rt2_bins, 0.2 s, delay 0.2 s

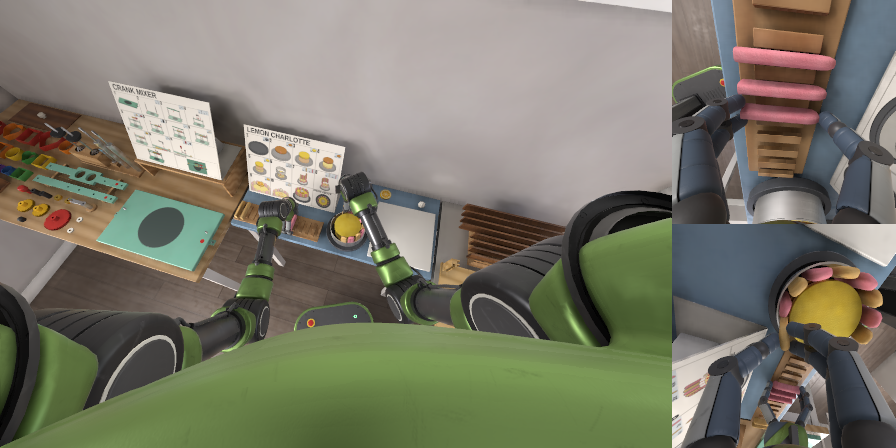R 535 -111 134, -1 2 -100, -100 -4 1, 6, tips 0 -12 145, 12 11 147, -12 11 146. L 541 119 30, 0 0 -100, 91 -41 0, 80, tips 0 48 145, 12 -50 147, -12 -49 146. Base. Camera 93 -8 933, 41 -6 -91, -14 -99 0

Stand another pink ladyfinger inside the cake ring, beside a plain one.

0 128 129 122 128 128 128 255 128 128 128 128 128 128 128 128 128 128 128 128 128 128 128 126 128 128 128 128 128 128 128 128 128 128 128 128
